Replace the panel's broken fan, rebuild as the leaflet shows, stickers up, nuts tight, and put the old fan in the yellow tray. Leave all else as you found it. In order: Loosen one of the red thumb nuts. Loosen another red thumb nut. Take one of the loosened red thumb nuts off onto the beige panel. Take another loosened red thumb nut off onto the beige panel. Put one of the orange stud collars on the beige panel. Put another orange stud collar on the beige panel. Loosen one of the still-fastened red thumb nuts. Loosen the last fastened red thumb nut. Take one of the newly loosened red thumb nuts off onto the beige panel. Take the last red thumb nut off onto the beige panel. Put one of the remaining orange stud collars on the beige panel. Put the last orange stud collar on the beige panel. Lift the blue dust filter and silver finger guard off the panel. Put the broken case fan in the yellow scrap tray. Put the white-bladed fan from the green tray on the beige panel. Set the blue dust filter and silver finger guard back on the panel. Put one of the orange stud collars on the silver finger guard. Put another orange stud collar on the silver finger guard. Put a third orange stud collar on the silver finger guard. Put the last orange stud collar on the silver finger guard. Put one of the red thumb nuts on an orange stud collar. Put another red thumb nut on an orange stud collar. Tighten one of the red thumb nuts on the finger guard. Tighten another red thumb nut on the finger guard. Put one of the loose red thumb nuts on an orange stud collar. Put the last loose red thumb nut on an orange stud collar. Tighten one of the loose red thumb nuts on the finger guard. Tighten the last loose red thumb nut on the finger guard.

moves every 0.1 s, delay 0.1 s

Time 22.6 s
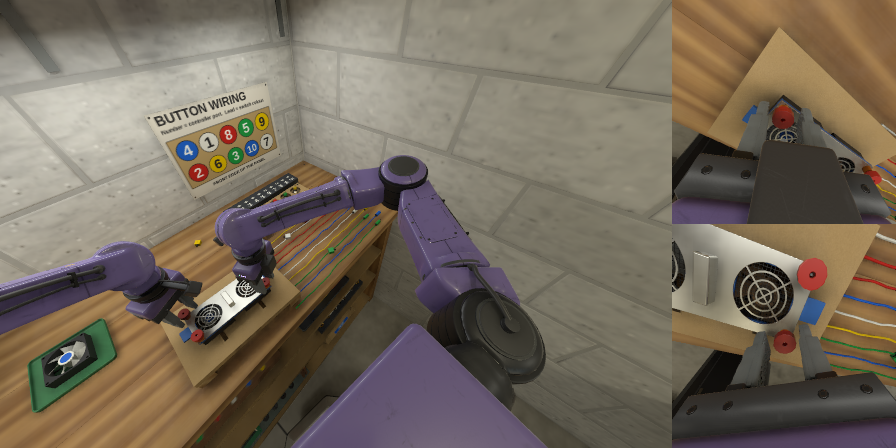C547 R454637327500600500543500590036e535567346 L411637306500600500543500590036e396543233

R500500500500567500500 L500500500500567500500
R501500500500567500500e497483496 L500500500500567500500e485523493
R500499500500567500500 L500500500500566500500
R500500500500567500500e496483495 L500500500500566500500e488521494
R500499500500566500500 L500500500500566500500
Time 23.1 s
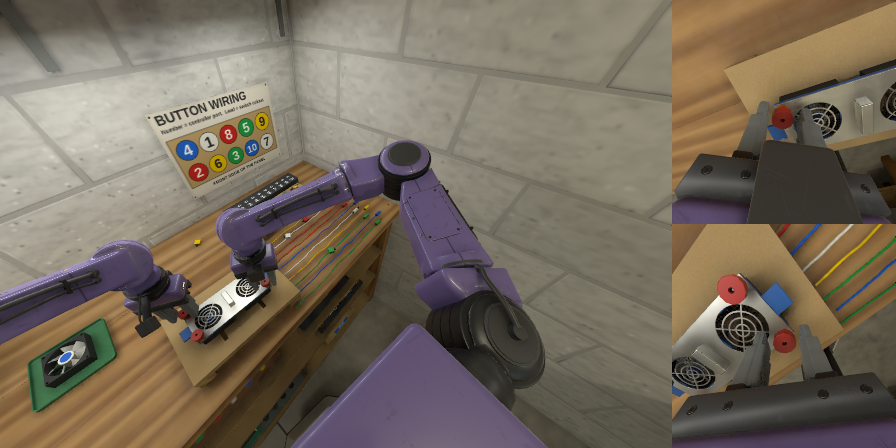C547 R454637327500600500598500519036e534560344 L411637306500600500598500519036e391551230

R501500500499566500500e496482494 L500500500500567500500e490521495
R500499500500566500500 L500500500500567501500
R500500500500567500500e494481492 L500500500500567500500e492520496
R500500500500567500500 L500500500500566500500
R500500499500567500500e493480490 L500500500500566500500e494520496
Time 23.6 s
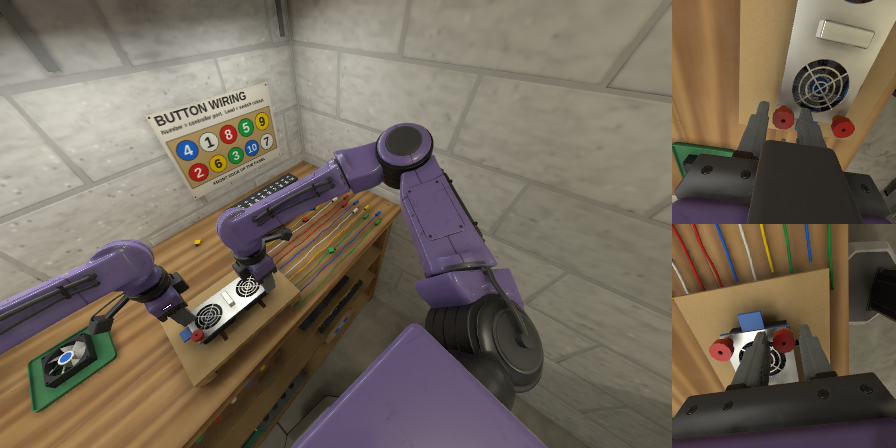C547 R454637327500600500566500425036e531551341 L411637306500600500566500425036e387559229

R500499500500567500500 L500500500501567500500
R500499500500567500500e491479487 L500500499501567500500e495519496
R500499500500567500500 L500500500500567500500
R500500500500566500500e490479485 L500500500500566500500e497518498
R501500500500566500500 L500500500500566500500
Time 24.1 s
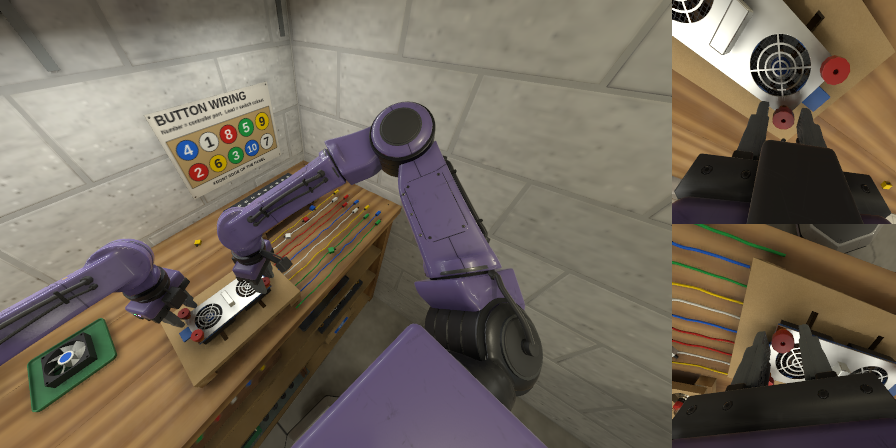C547 R454637327500600500468500405036e527542336 L411637306500600500468500405036e385567227

R501500500500566500500e488478481 L500500500500566500500e497518497
R500500500500567500500 L500500500500567500500
R500499500500567500500e486480478 L500500500500567500500e499518498
R500499500500567500500 L500500500500567500500
R500499500500566500500 L500500500500567500500e500517499
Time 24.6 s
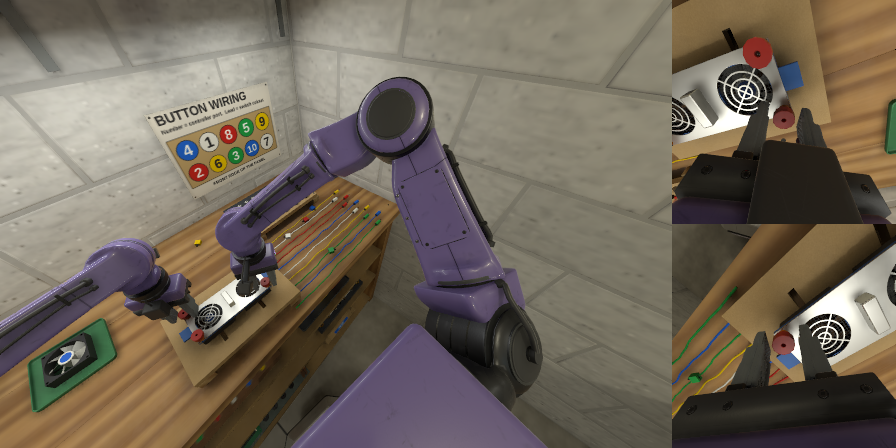C547 R454637327500600500402500479036e521532327 L411637306500600500402500479036e384575227

R500500500500566500500 L500500500500567500500
R500500500501554500500e487488478 L500500499500554500500
R500500500501532500500 L500500499501532500500
L500500500
hold
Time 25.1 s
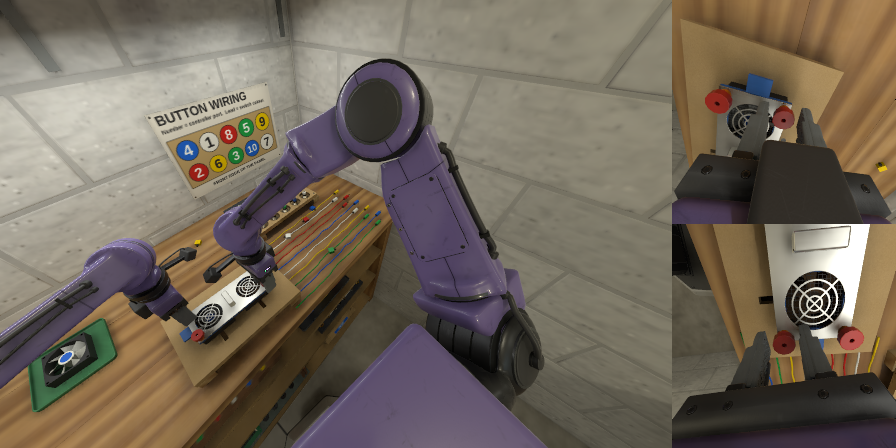C547 R454637327500600500422500563036e515525317 L411637306500600500422500563036e384581226

R501500500500500500464 L501500501500500500464
hold
hold
hold
R500500500500487500500 L500500500500487500500
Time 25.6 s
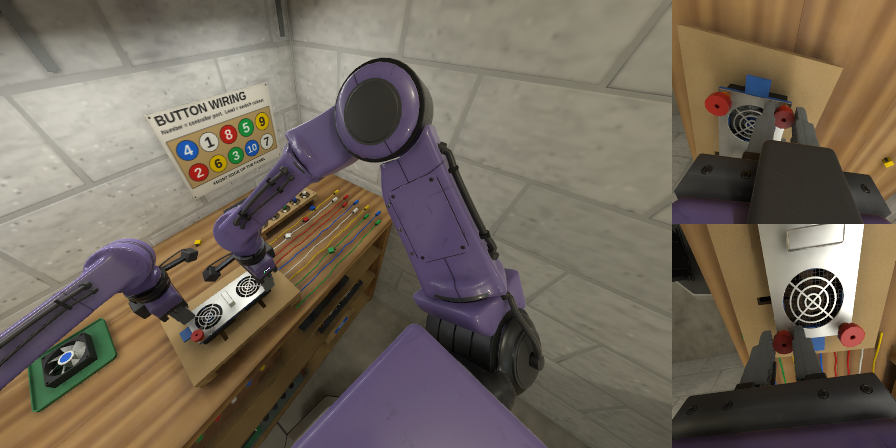C547 R454637327500600500423500564024e515525316 L411637306500600500423500564024e384581226

R500500500499465500500 L500500500500465500500e500494501
R500500500499446500500 L500500500500446500500
R500500500499436500500e517517528 L500500500500436500500e500487501
R500499500499434500500 L500500499500434500500
R500499500499433500500e517522527 L500500499500433500500e500485501
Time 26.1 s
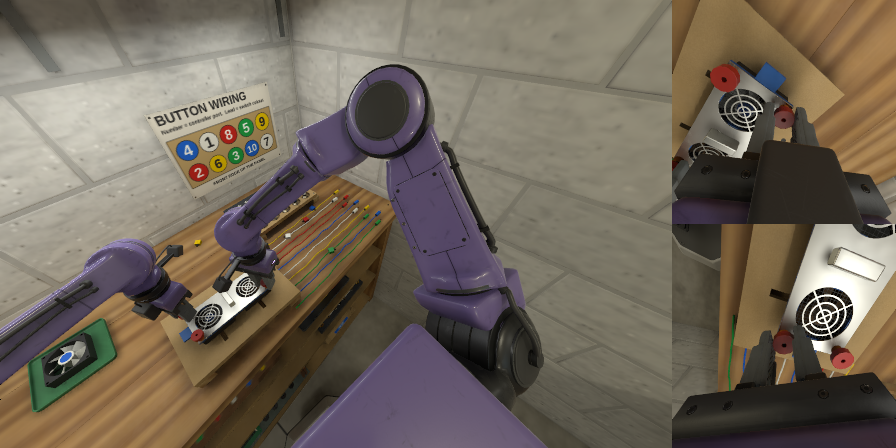C547 R454637327500600500401500515024e519529323 L411637306500600500401500515024e384578226

R500499500499433500500 L500500499500433500500
R499499500499434500500e515525524 L501500499500433499500e501485501
R499499499500434500500 L501500500500433500500
R499499499500434500500e512525519 L501500500500434500500e502485502
R499499499500433500500 L501500500500434500500
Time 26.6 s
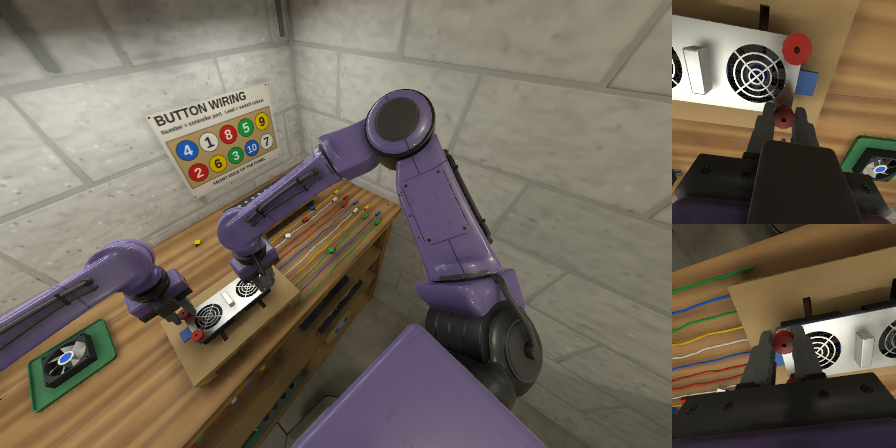C547 R455637327500600500437500422024e526538333 L410637306500600500437500422024e384570227

R499499499500433500500e510524515 L501500500501433500500e503484501
R499499499499433500500 L501500500501433500500
R499499499499434500500e508523512 L501500500501433500500e504483502
R499499499499434500500 L501500500501433500500
R499499498499433500500e506523510 L501500500501433500500e505483503
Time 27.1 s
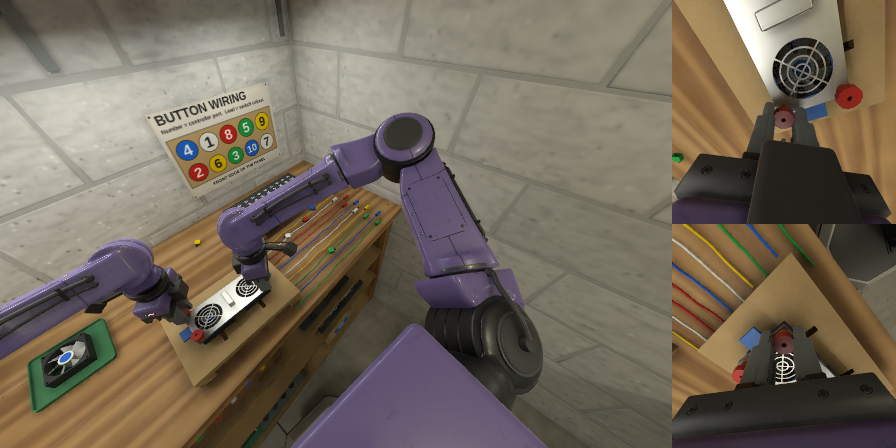C547 R455637327500600500545500411024e531550341 L410637306500600500545500411024e386561228

R499499498499433500500 L501500500501434500500
R499499498499433500500e505522508 L501500500500434500500e508482504
R499499498499433500500 L501500500500433500500
R499499498499433500500e503521505 L501500500500433500500e510481505
R499499498500433500500 L501500500500433500500
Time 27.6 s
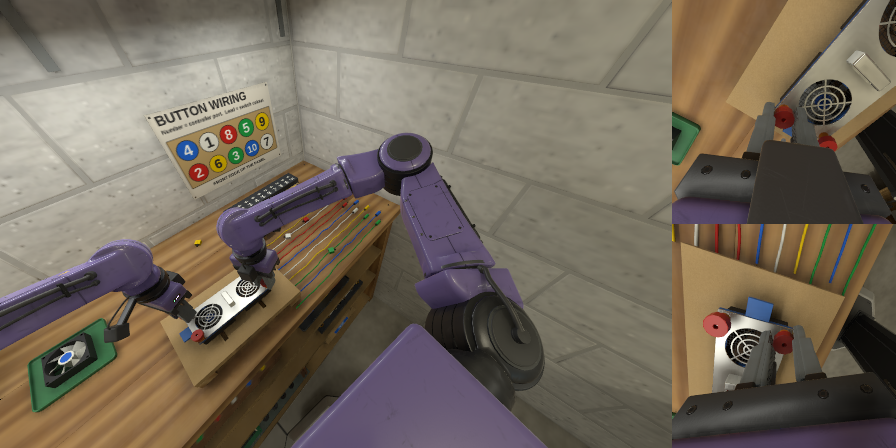C547 R455637327500600500600500494024e534560344 L411637306500600500600500494024e390552230

R499499498500434500500e502519504 L501500500500433500500e512481506
R499499498500433500500 L500500500500433500500
R500499498500433499500e502519503 L500500500500434500500e514481507
R500499498500433499500 L500500500500434500500
R500499498500433499500 L500500500500433500500e518480508
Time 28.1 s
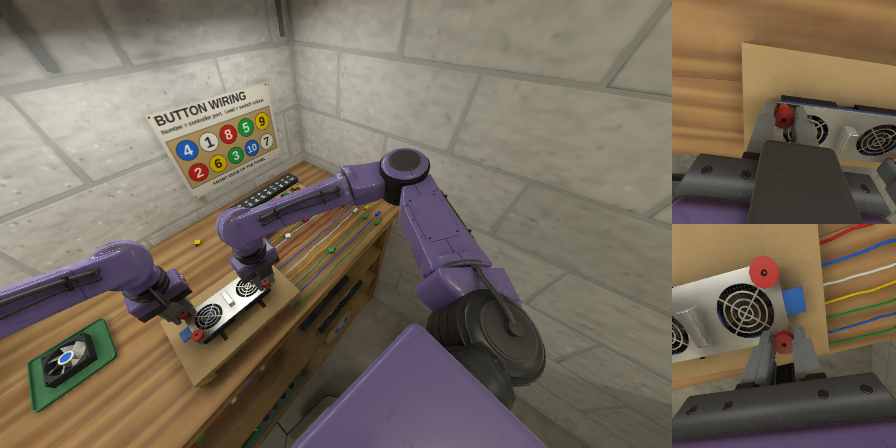C547 R454637327500600500564500577024e535566346 L411637306500600500564500577024e395544232

R500499499500446500500 L500500500500445501500
R500499499500468500500 L500500500500468501500
hold
R500499499500497500500
L500500500500500500500
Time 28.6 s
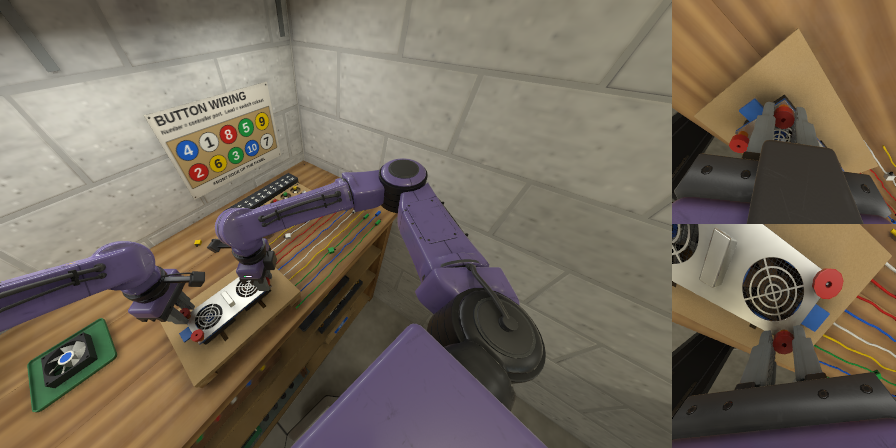C547 R454637327500600500500500600024e535571346 L411637306500600500500500600024e401538235

hold
hold
R500499499500500500512 L500500500500500500512
hold
hold
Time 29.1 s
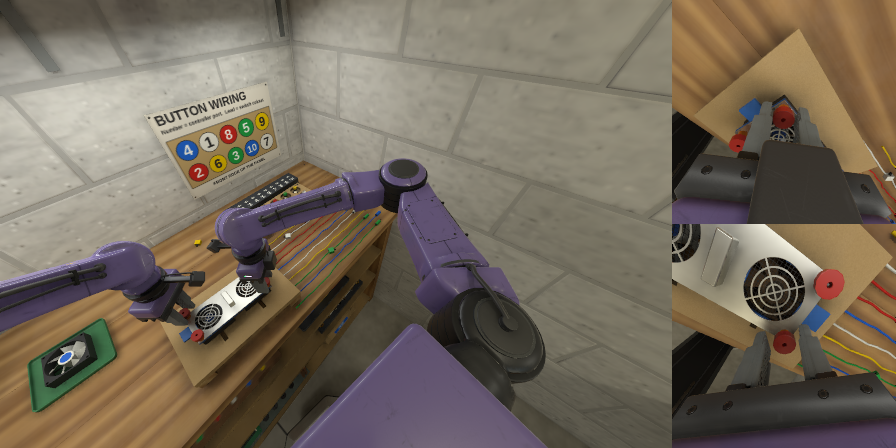C547 R454637327500600500500500600036e535571346 L411637306500600500500500600036e401538235

hold
R500500500500513500500 L500500500500512500500e494506498
R500500500500535500500e498493499 L500500500500534500500
R500500500500554500500 L500500500500554500500
R500500500500564500500e498485498 L500500500500564500500e482520492
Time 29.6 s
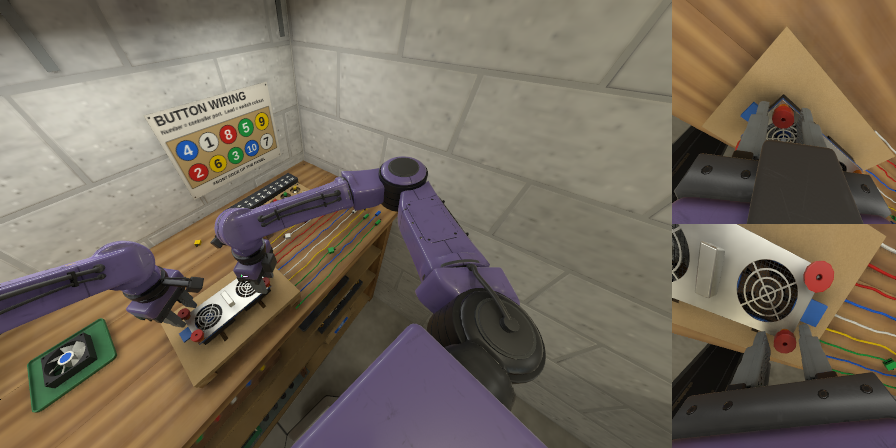C547 R454636327500600500534500594036e535569346 L411637306500600500533500594036e397541233

R500500500500566500500 L500500500500567500500
R500500500500567500500e497484497 L500500500500567500500e484522493
R500500500500567500500 L500500500500567500500
R500500500500567500500e496483496 L500500499500566500500e487522494
R500499500500566500500 L500500500500566500500
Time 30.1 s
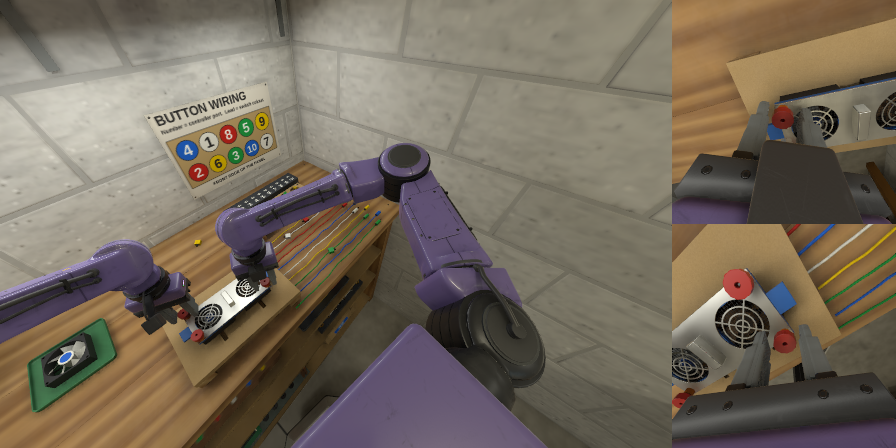C547 R454637327500600500598500519036e534561345 L411637306500600500598500519036e391551230

R500499500500566500500e496482495 L500500499500566500500e490521496
R500499500500567500500 L500500500500567500500
R500500500500567500500e495481493 L500500500500567500500e491521495
R500500500500567500500 L500500500500567500500
R501500500500566500500e494480491 L499500500501566500500e493520496
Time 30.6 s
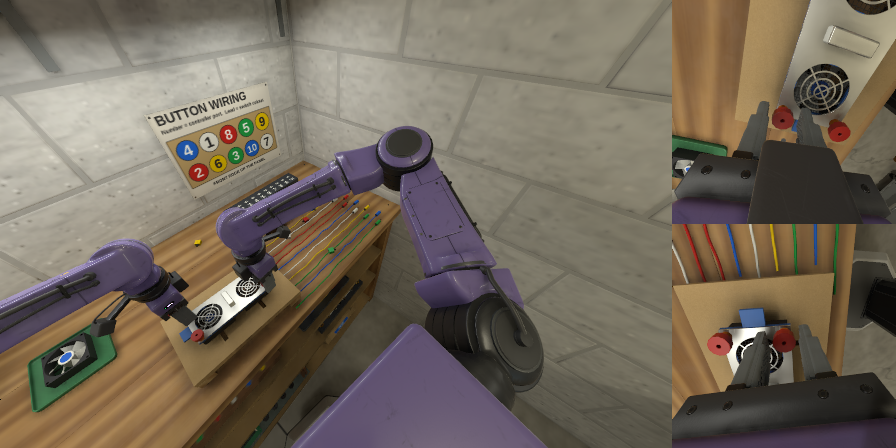C547 R454637327500600500573500432036e532554342 L411637306500600500573499432036e387558229

R500499500500566500500 L500500500501566500500
R501500500500566500500e493480489 L500500500500567500500e495519497
R500500500500567500500 L500500500500567501500
R500500500499567500500e491479487 L500500500500567501500e496519498
R500499500499567500500 L500500500500566500500
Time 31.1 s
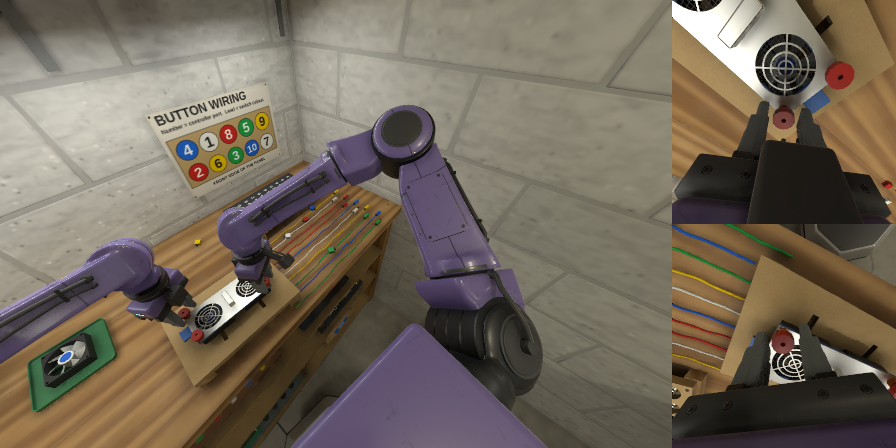C547 R454637327500600500479500402036e529544338 L411637306500600500479500402036e385566228

R500499500500567500500e489478483 L500500499500566500500e497518497
R501500500500566500500 L500500500500566500500
R501500499500566500500e488479480 L500500499500567500500e498518498
R500500500500566500500 L500500500500567500500
R500500500500567500500e485480476 L500501500500567500500e499518498
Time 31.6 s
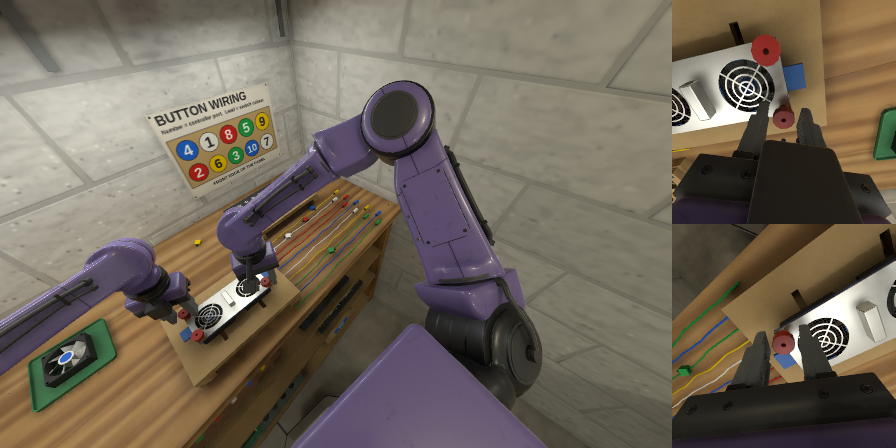C547 R454637327500600500405500469036e524534330 L411637306500600500405500469036e384574227

R500499500500567500500 L500500500500567500500
R500499500500567500500e485483473 L500500500500567500500e500517499
R500499500500554500500 L500500500500554500500
R500500500500532500500 L501501500500532500500
L501500500
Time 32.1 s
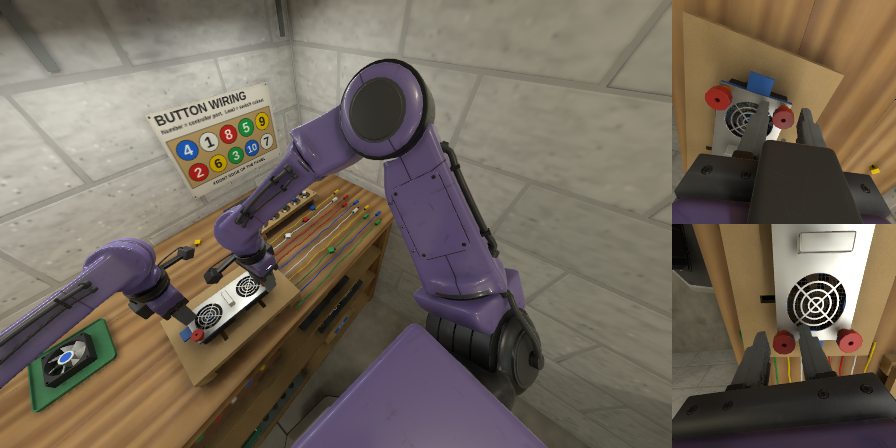C547 R454636327500600500422500563036e516525317 L411637306500600500422500562036e384581227

hold
R501500500500500500464 L500500500500500500464
L500500500
hold
hold
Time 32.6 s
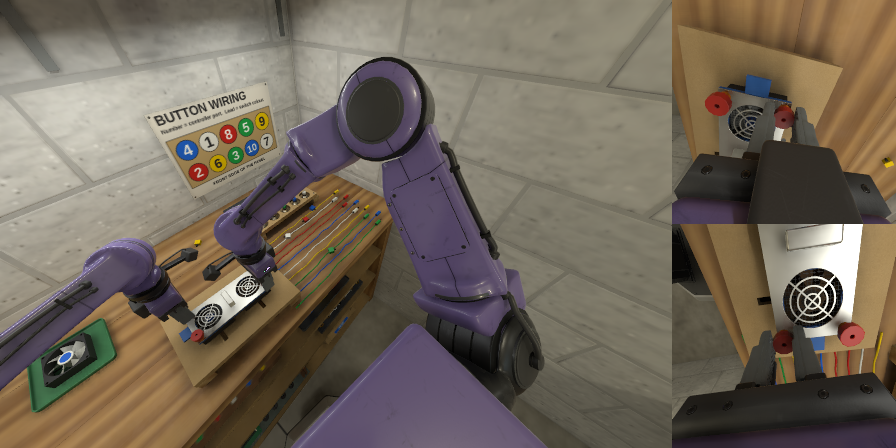C547 R454636327500600500424500565023e516525317 L411637306500600500424500564023e384581226

R500500500500487500500 L500500500500487500500
R500500500500465500500e509508516 L500500500500465499500e499493500
R500500500500445500500 L500500500500446499500
R500500500500436500500e517518528 L500500500500436500500e499487500
R500500500500434500500 L500500500500434500500
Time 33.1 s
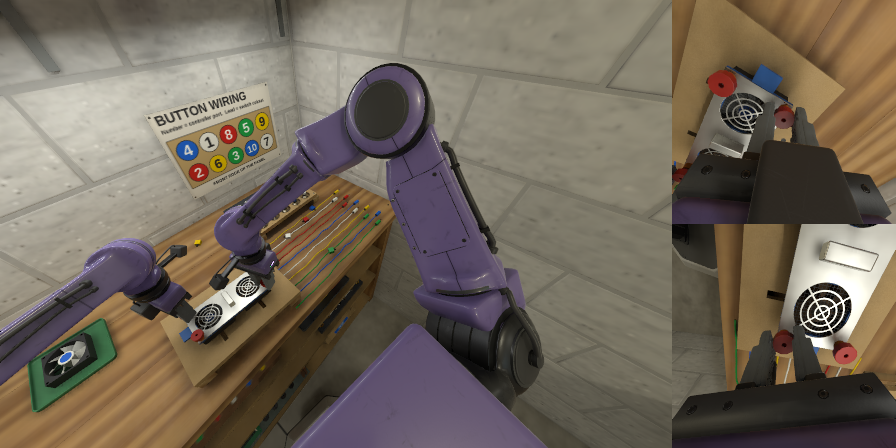C547 R454637327500600500403500525023e518527321 L411637306500600500403500525023e384579227

R500500500500433500500e517522527 L500500500500433500500e500486500
R500500500499433500500 L500500500500433500500
R499500500499433500500e515524523 L500500500500433500500e501484501
R499499499499434500500 L501500500500433500500
R499499499499434500500e512525519 L501500500500434500500e502484501
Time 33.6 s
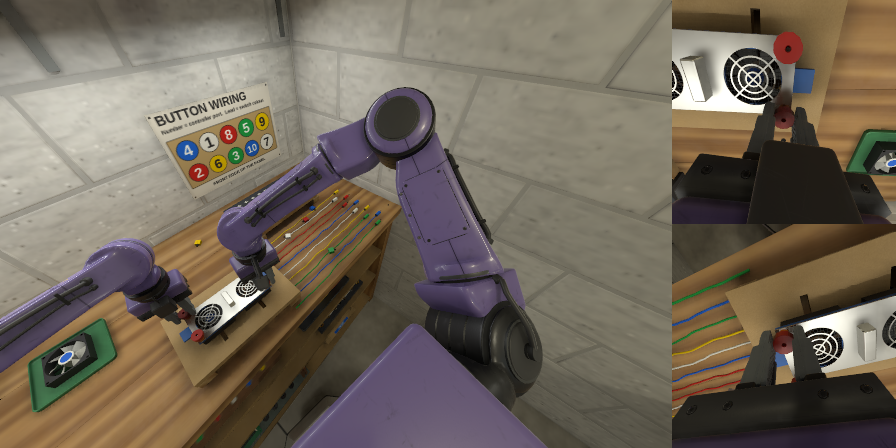C547 R455637327500600500438500422023e526539334 L410637306500600500437500422023e384570227

R499499499500434500500 L501500500500434500500
R499499499500433500500e510525516 L501500500500433500500e503484502
R499499499500433500500 L501500500500433500500
R499499499500433500500e507524512 L501500500500433500500e504484502
R499499499500434500500 L501500500500434500500
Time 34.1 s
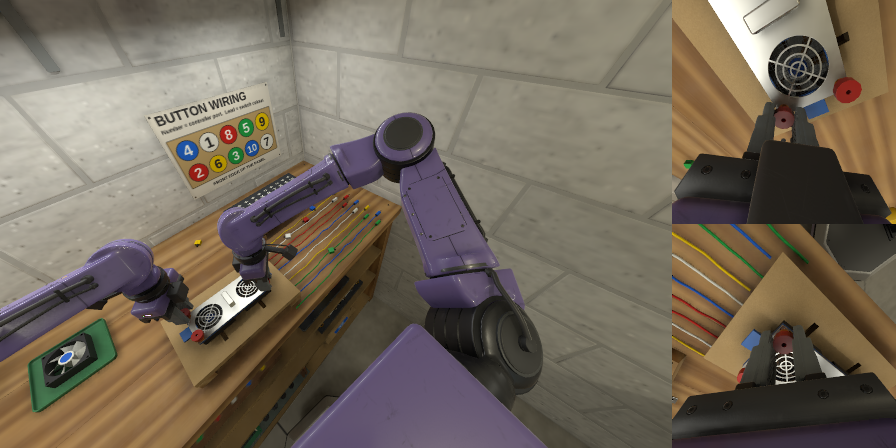C547 R455637327500600500526500403023e530547339 L410637306500600500526500403023e385564228

R499499499500434500500e506522509 L501500500500433500500e506483503
R499499499499433500500 L501500500500433500500
R499499499499433500500e504521507 L501500500500433500500e508482504
R499499498500433500500 L501500500500434500500
R499499498500433500500e504520506 L501500500500434500500e510481505
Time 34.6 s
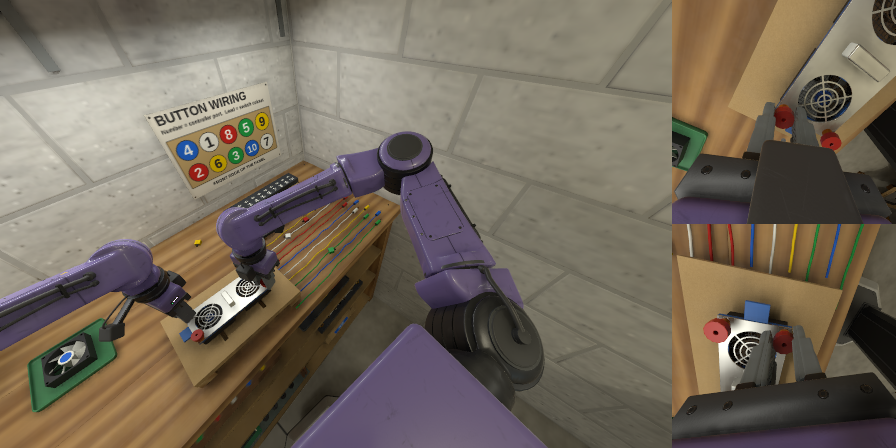C547 R455637327500600500599500483023e533558344 L411637306500600500599500483023e389554229

R499499498499433500500 L501500501500433500500
R499499498499433500500e503520504 L500500501500433500500e512481506
R499499498499433500500 L500500501500433500500
R499499499500434500500e502519503 L500500501500434500500e514481506
R499499499500434499500 L500500500500433500500
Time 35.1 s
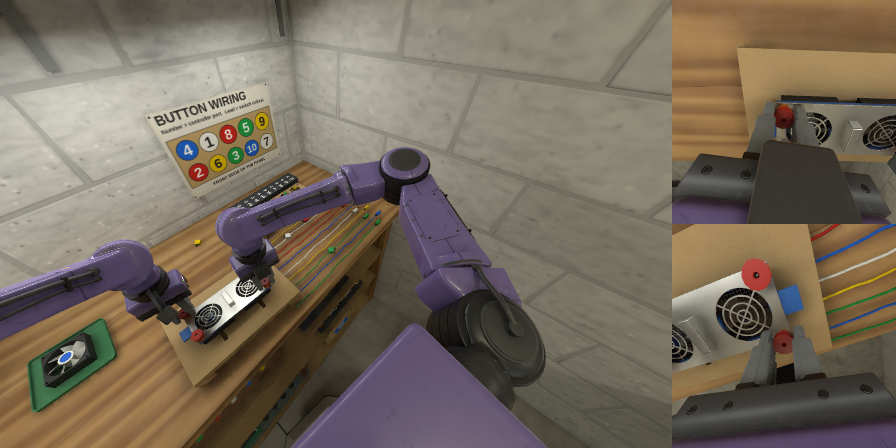C547 R454636327500600500564500577023e535567346 L411636306500600500564500577023e395545232

R499499499500433499500e501518502 L500500500500433500500e517480507
R500499499500445500500 L500500500500446500500
R500499499500468500500 L500500500500468500500
R500499499500488500500
hold
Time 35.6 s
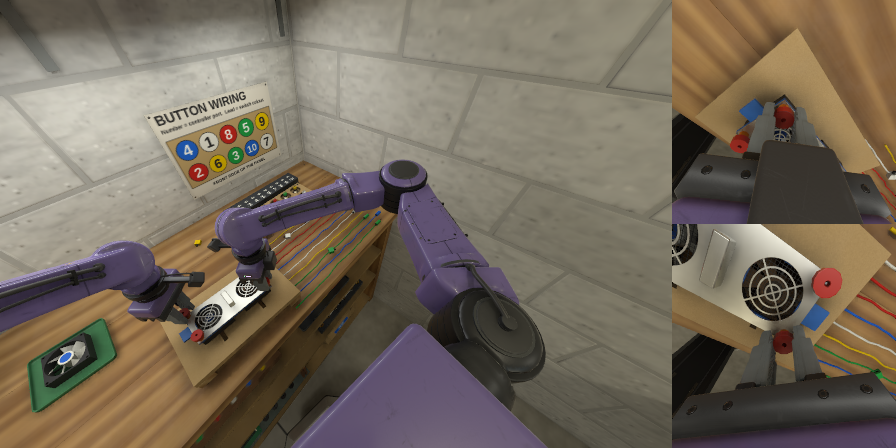C547 R454637327500600500501500600023e536572346 L411637306500600500501500600023e400539234

hold
hold
R500499499500500500513 L500500500500500500513
hold
hold
R500500500
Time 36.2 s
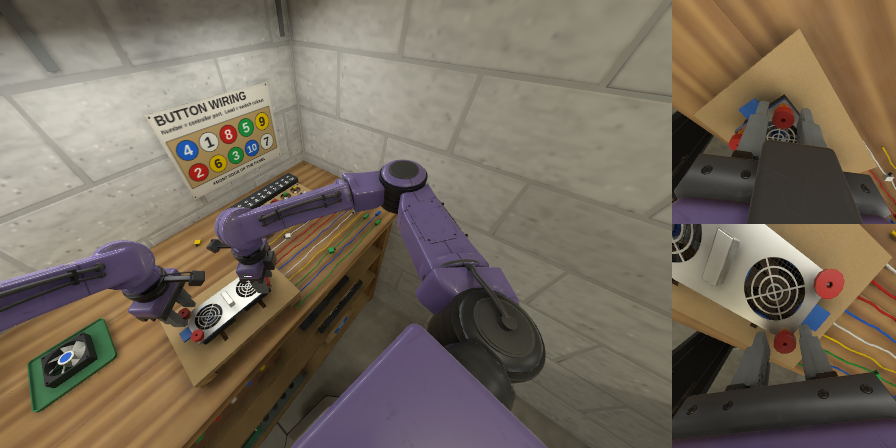C547 R454636327500600500500500600036e536572346 L411637306500600500499500600036e400538235

R500500500500512500500 L500500500500513500500
R500500500500534500500e498492499 L500500500500535500500e488512495
R500500500500554500500 L500500500500554500500
R500501500500564500500e498485498 L500500500500564500500e481521492
R500500500500567500500 L500500500500566500500
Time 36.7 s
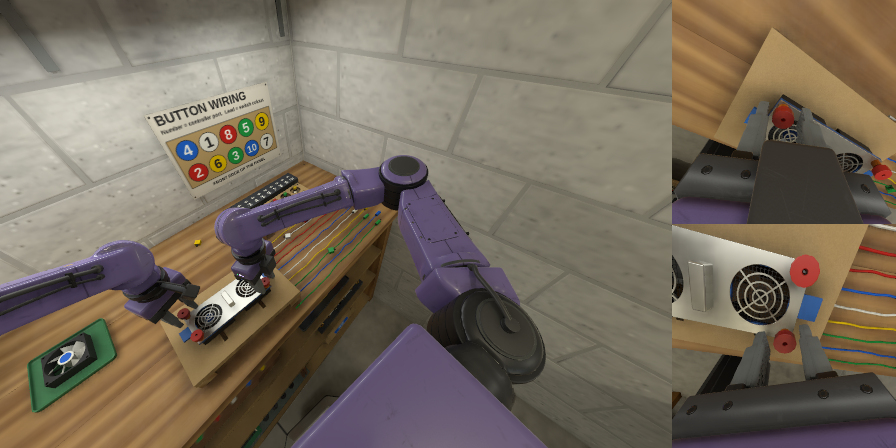C547 R454636327500600500543500590036e535569346 L411637306500600500543500590036e397542233

R500500500500567500500e497483497 L500500500500567500500e484522492
R500500500500567500500 L500500500500567500500
R500500500500567500500e496483496 L500500500500567500500e487522493
R500499500500567500500 L500499500500566500500
R500499500500566500500e496482495 L499500500500566500500e489521494
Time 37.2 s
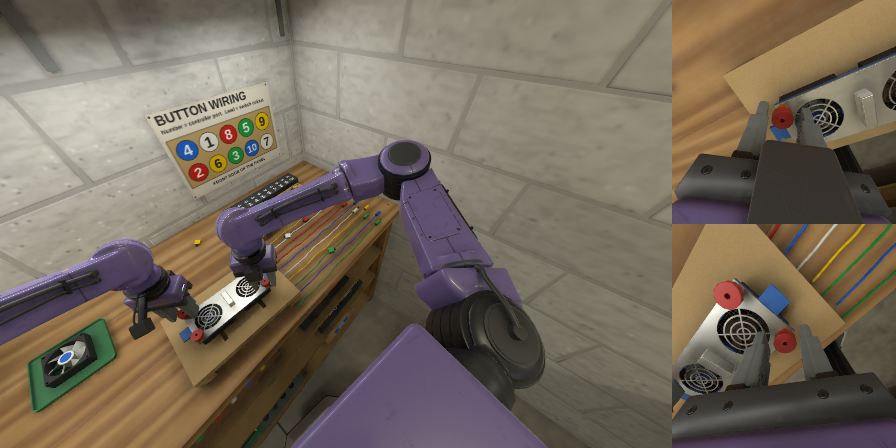C547 R454636327500600500600500498036e533560344 L411637306500600500600500498036e390553230

R501500500500566500500 L500500500500566500500
R501500500500566500500e495482494 L500501500500567500500e492521495
R500500500500567500500 L500500500500567500500
R500500500499567500500e494480492 L500500499500567500500e494520495
R500500500499567500500 L500500500500566500500
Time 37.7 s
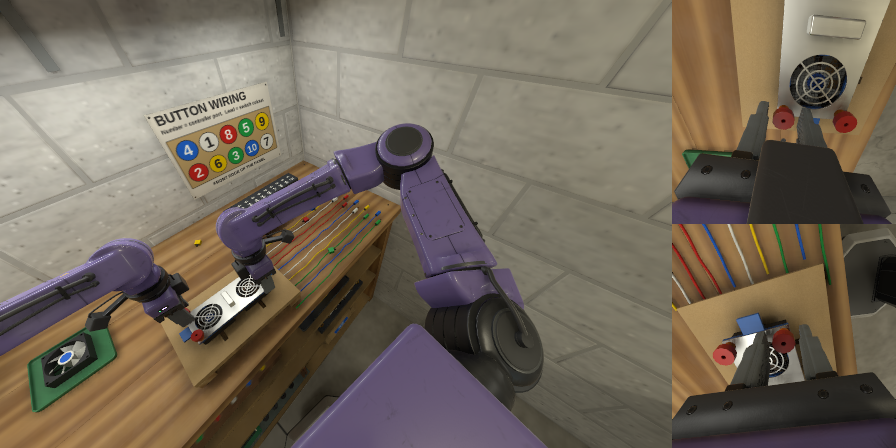C547 R454637327500600500558500418036e532553342 L411637306500600500558500418036e387560228

R500500500500567500500e493479489 L500500500500566500500e495519496
R500499500500566500500 L500500500500566500500
R501499500500566500500e491479487 L500500500501567500500e496519497
R501499499500566500500 L500500500500567500500
R500500499500567500500e489478484 L500500499500567500500e497518498
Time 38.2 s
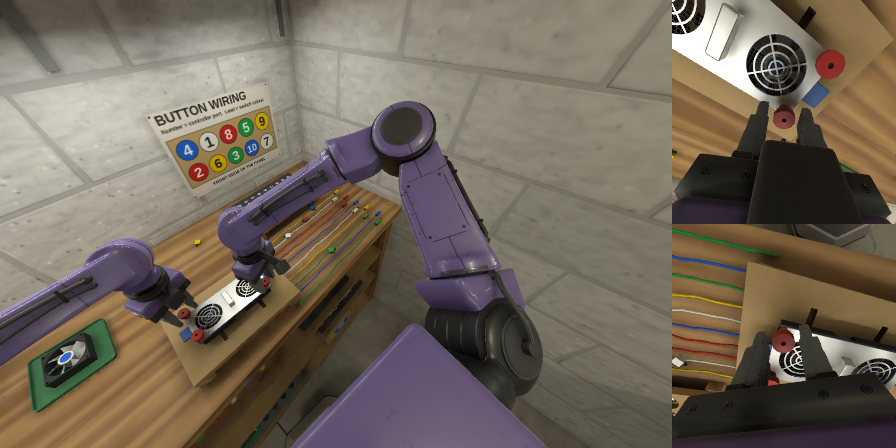C547 R454636327500600500459500409036e528543336 L411637306500600500459500409036e385568227

R500500500500567500500 L500500500500566500500
R500500500500567500500e488480480 L500500500500566500500e498519498
R500500501500566500500 L500500500500567500500
R500500500500566500500 L500500500500567500500
R500499500500567500500e485480475 L500500500500567500500e500516498
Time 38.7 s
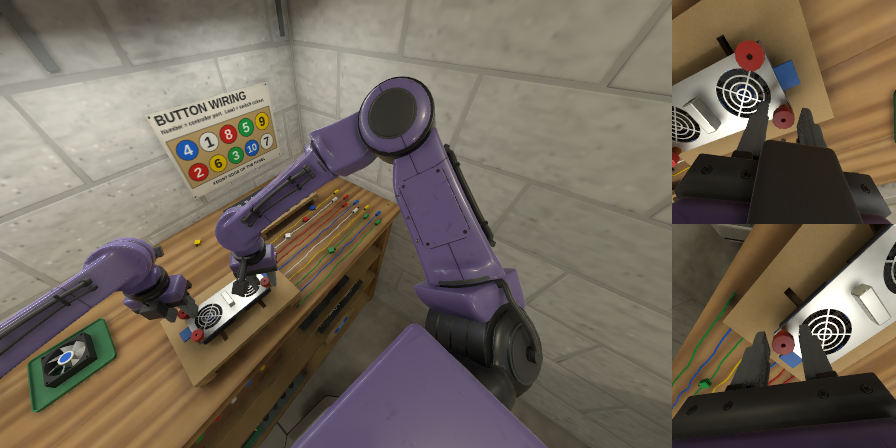C547 R454636327500600500401500489036e522532328 L411636306500600500401500489036e384576227

R500499500500567500500 L501500500500567500500
R501500500500554500500 L501500499500554500500
R500500500500532500500 L500500500500532500500
hold
hold
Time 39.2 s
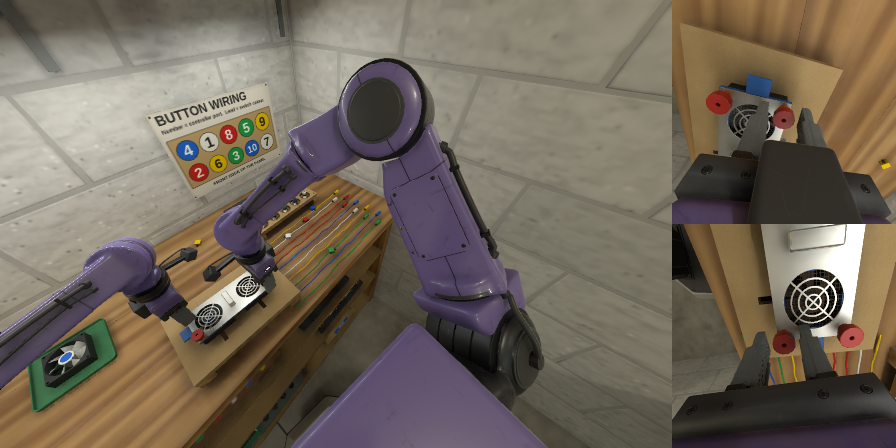C547 R454637327500600500423500564036e516525318 L411637306500600500423500564036e384581227

R500500501500499500464 L501500500500500500464
hold
hold
R500500500
R500500500500488500500e505503507 L500500500500487500500e500501499
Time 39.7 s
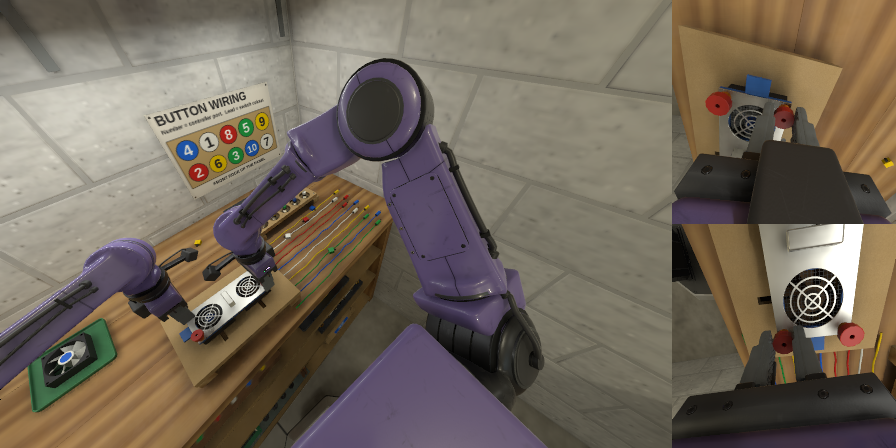C547 R454637327500600500423500564024e516525317 L411637306500600500423500564024e384581226

R500500500500466500500 L500500500500465500500
R500500499500446500500e515515524 L500500500500446500500e499490500
R500500500500436500500 L500500500501436500500
R500500500500433500500e518521528 L500500500501434500500e500486500
R500500499499433500500 L500500500501433500500
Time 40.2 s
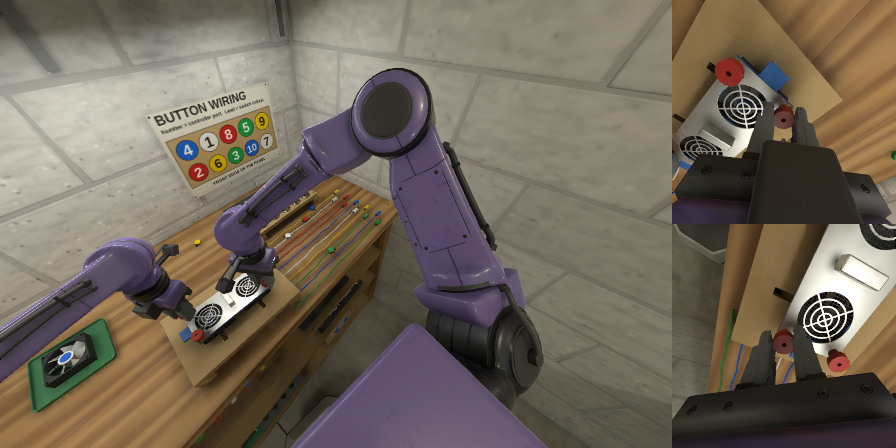C547 R454636327500600501400500504024e520529324 L411636306500600500400500504024e384578227

R500500499499434500500 L500500500500433500500e501486502
R499500499499434500500e514524522 L500500500500433500500
R499500499499433500500 L500500500500433500500
R499500499499433500500e512525518 L501500500500434500500
R499500499499433500500 L501500500500434500500
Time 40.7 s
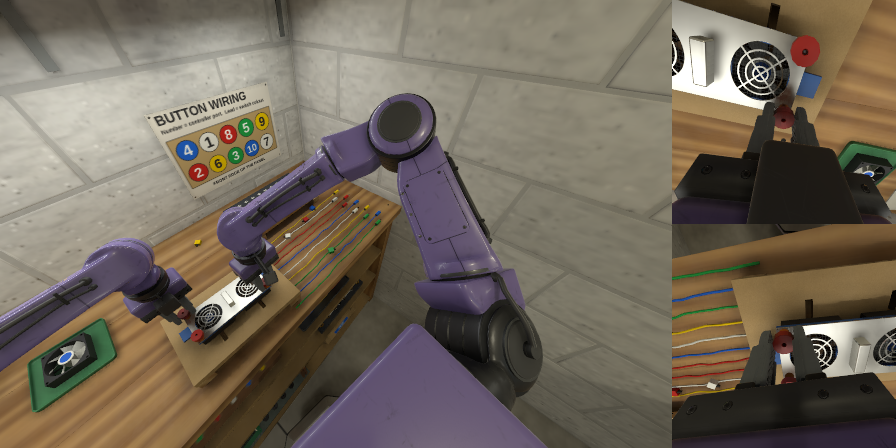C547 R454636327500600501446500416024e526539334 L410636306500600500446500416024e384571227

R499499499499434500500e510525515 L501500500500433500500e503483502
R499499499499433500500 L501500500500433500500
R499499499499433500500e507524512 L501500500500433500500e504484502
R499499499499433500500 L501500500500434500500
R499499499499434500500e506523509 L501500500500433500500e505482503
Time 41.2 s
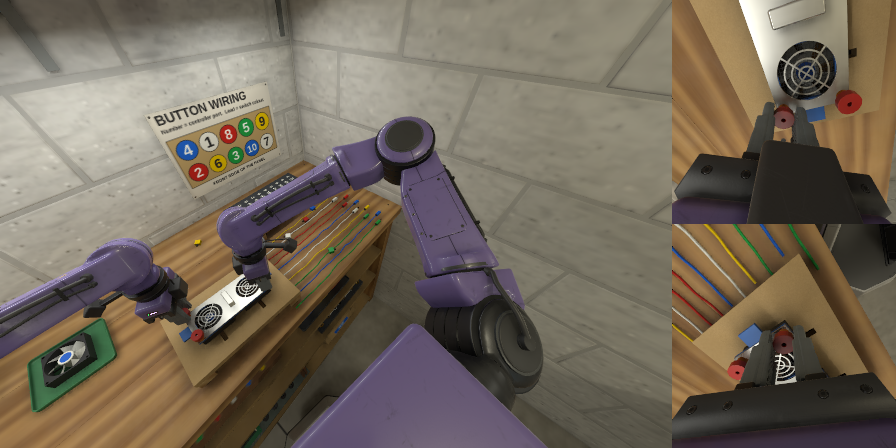C547 R455636327500600500545500411024e531549340 L411636306500600500545500411024e386563228

R499499499500434500500 L501500500500433500500
R499499499500433500500e504522507 L501500500500433500500e507482504
R499499498500433500500 L501500500500434500500
R499499498499433500500e503521505 L501500500500433500500e509481504
R499499498499434500500 L501500500500433500500
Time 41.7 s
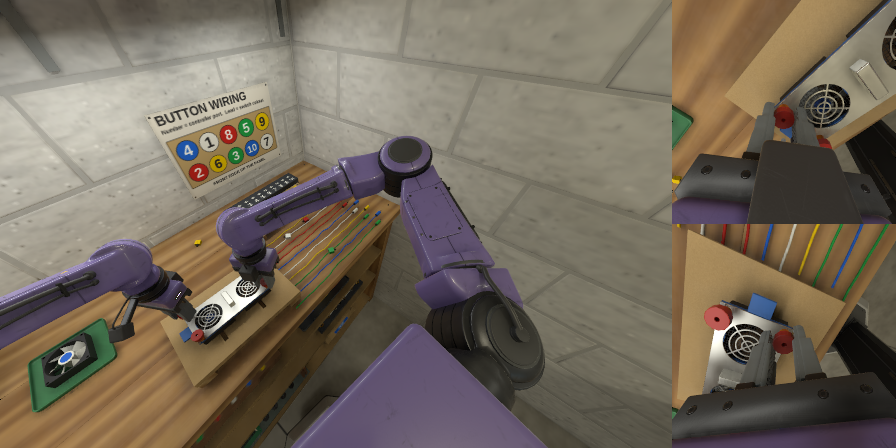C547 R455637327500600500600500504024e534561344 L411637306500600500600500504024e390553230

R499499498500433500500e502520504 L501500500500433500500e512481506
R499499498500433500500 L501500500500434500500
R499499498500433499500e502519503 L501500500500434500500e514480507
R500499499500433500500 L501500500500433500500
R500499499500433500500 L501500500500433500500e518480508
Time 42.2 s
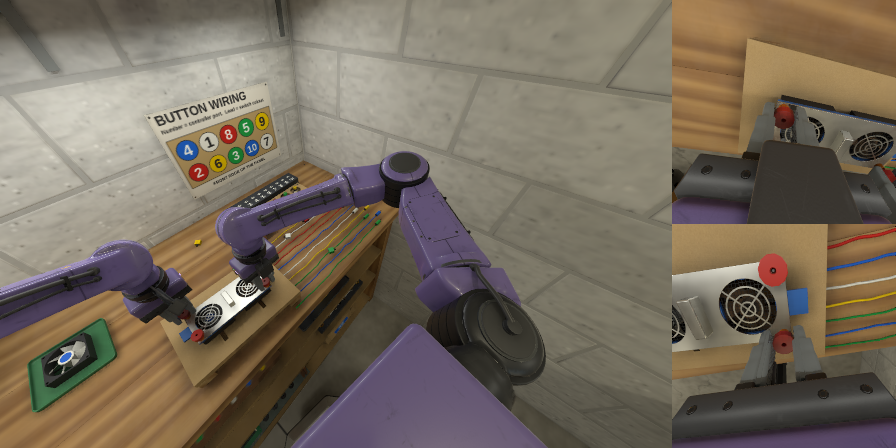C547 R454637327500600500556500583024e535567346 L411637306500600500556500583024e394545232

R500499499500446500500 L500500500500446500500
R500499499500468500500 L500500500500468500500
hold
hold
hold
